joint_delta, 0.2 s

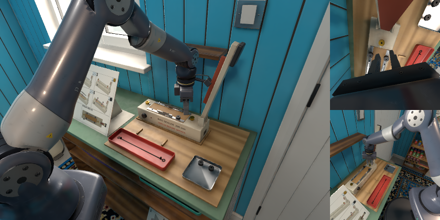R joints 42 53 69 0 58 50, 462 -365 140, 0 0 -100, -100 4 0, 28. Torso joints 584. Base. Camera -168 -311 600, 81 4 -59, 1 -100 -6

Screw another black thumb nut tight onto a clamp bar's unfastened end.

R549467572500466326500
